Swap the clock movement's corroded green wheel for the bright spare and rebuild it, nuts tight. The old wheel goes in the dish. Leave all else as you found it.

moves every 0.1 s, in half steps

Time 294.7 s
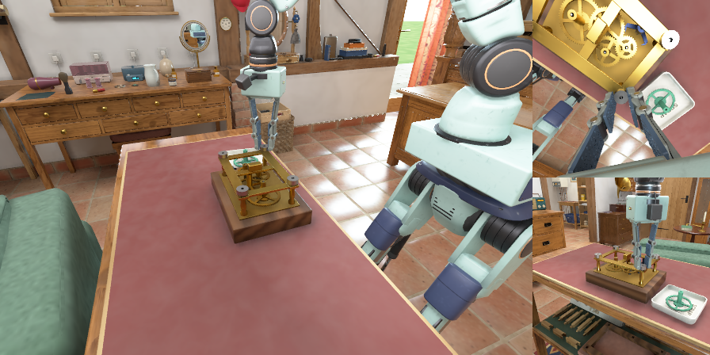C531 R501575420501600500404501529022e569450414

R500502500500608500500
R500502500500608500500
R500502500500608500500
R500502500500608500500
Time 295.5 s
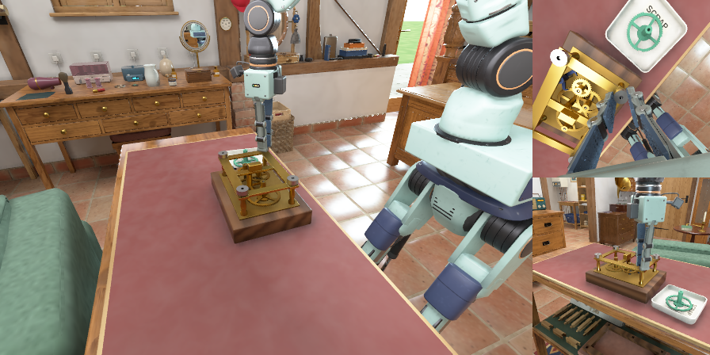C531 R501575420501600500544500590022e567450402

R500502500500608500500
R500502500500608500500
R500502500500608500500
R500502500500608500500
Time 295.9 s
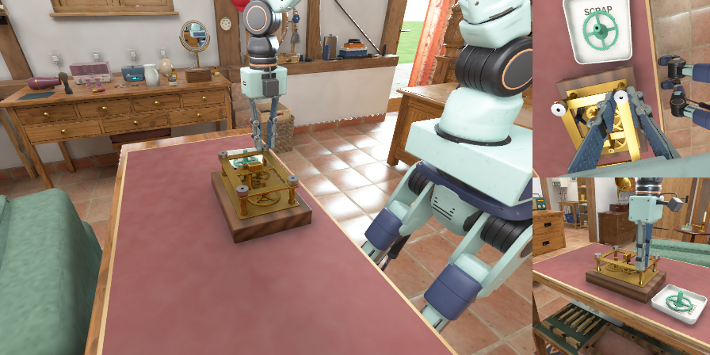C531 R501575420501600500592499539022e566451396

R500502500500608500500
R502502499500608500500
R502502499500608500500
R502502499500596500500
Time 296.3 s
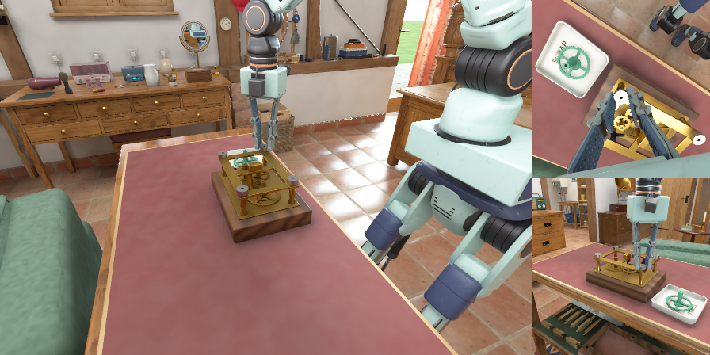C531 R500575420500600500591500459022e565453390

R502502499499586498500
R502504499499570498500
R502504499499554498500
R502504499500530500500
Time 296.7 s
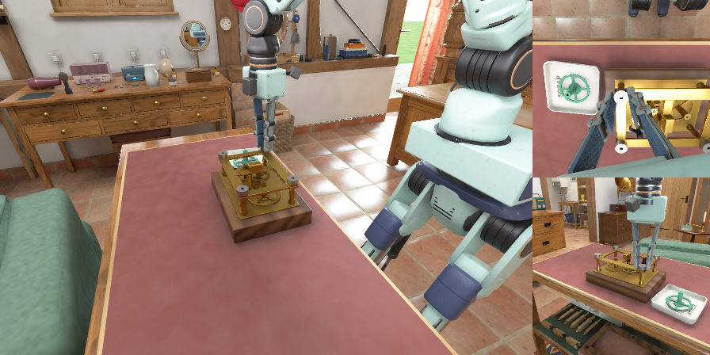C531 R500575420500600499555499417022e564455385

hold
hold
R500500500500500500500
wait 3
R500500500500500500511
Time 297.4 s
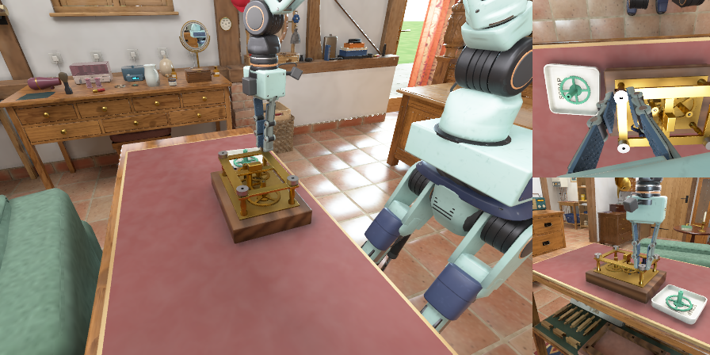C531 R500575420500600500554500416022e564454385

hold
hold
hold
hold
R500494500
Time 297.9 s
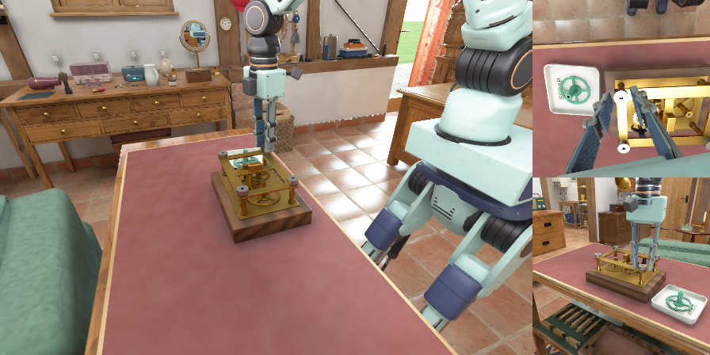C531 R501575420500600500554500416033e564454385

R502484499502500499500
R504460498
R510434498500500500540
R530418497500500500540
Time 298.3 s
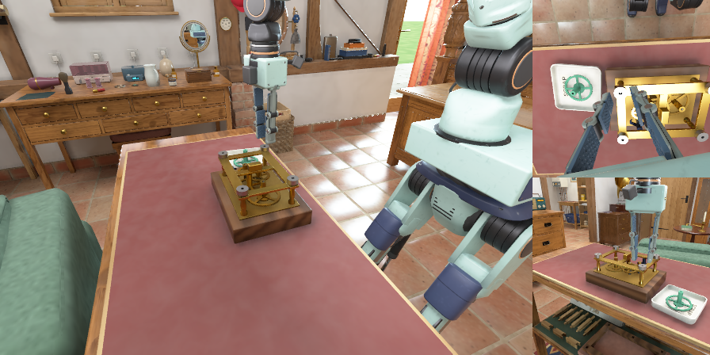C531 R501566420500600500554500416033e569451385

R549412493499500498540
R547412492499500498540
R531420495499502498540
R513442499501500497540
